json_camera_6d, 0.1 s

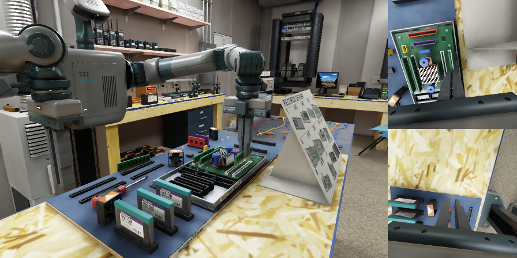R -270 103 477, 0 97 25, -81 -15 57, 13. L 155 70 703, 0 97 24, 81 14 -57, 3. Camera 325, 0 -97 -24
{"right": {"position": [-0.270, 0.103, 0.477], "rotation": [-0.591, 0.199, -0.782, -0.807, -0.147, 0.572], "gripper": 0.013}, "left": {"position": [0.155, 0.070, 0.703], "rotation": [0.584, -0.200, 0.787, 0.812, 0.141, -0.567], "gripper": 0.003}}

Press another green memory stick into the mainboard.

{"right": {"position": [-0.270, 0.103, 0.477], "rotation": [-0.590, 0.200, -0.782, -0.807, -0.147, 0.572], "gripper": 0.013}, "left": {"position": [0.154, 0.081, 0.706], "rotation": [0.584, -0.200, 0.787, 0.812, 0.141, -0.567], "gripper": 0.000}}
